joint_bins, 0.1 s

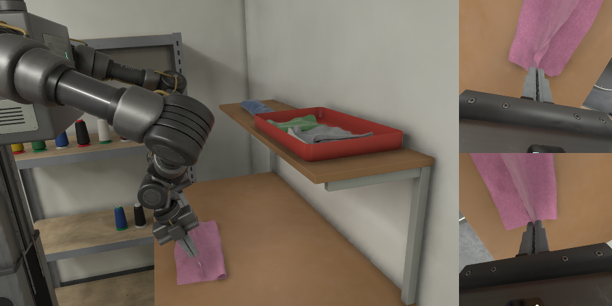R joints 68 25 -123 113 -51 -55 81, 402 -181 82, 36 1 -93, 93 -3 36, 2. L joints 72 10 -125 106 -47 -47 88, 414 69 87, 34 -14 -93, -94 -4 -34, 2. Torso joints 945. Base. Camera 358 -959 592, 20 93 -30, 97 -23 -7

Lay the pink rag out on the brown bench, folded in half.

123 126 127 125 130 125 127 0 123 128 127 126 129 124 126 9 128 128 128 128
